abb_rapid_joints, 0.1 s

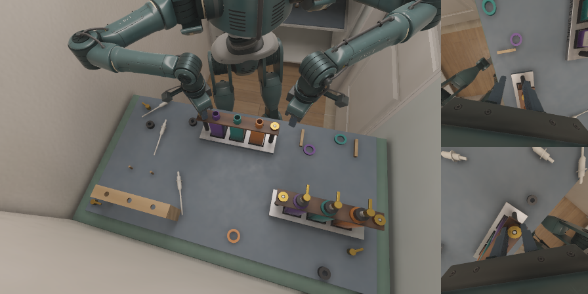R joints 98 65 -95 132 -86 89 135, 335 -232 149, 0 0 -100, -92 -38 0, 27. L joints 103 24 -98 99 101 -86 -64, 440 59 179, 0 1 -100, 68 -73 0, 36. Torso joints 427. Base. Camera 756 -176 783, -40 -2 -91, 16 98 -9
T_ROB_R: MoveAbsJ [97.7,64.5,-95.2,131.9,-86.5,89.2,134.6], vmax, fine, tool0;
T_ROB_R: g_MoveTo 26.7;
T_ROB_L: MoveAbsJ [103.4,24.3,-98.4,98.8,101.5,-85.8,-63.8], vmax, fine, tool0;
T_ROB_L: g_MoveTo 36.0;
Set_torso [427.3];
Set_base [0.0,0.0,0.0];

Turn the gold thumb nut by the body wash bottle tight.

T_ROB_R: MoveAbsJ [98.5,64.7,-96.3,131.9,-86.2,88.3,131.9], vmax, fine, tool0;
T_ROB_R: g_MoveTo 41.7;
T_ROB_L: MoveAbsJ [103.4,24.3,-98.3,98.8,101.5,-85.9,-63.8], vmax, fine, tool0;
Set_base [0.0,0.1,0.0];
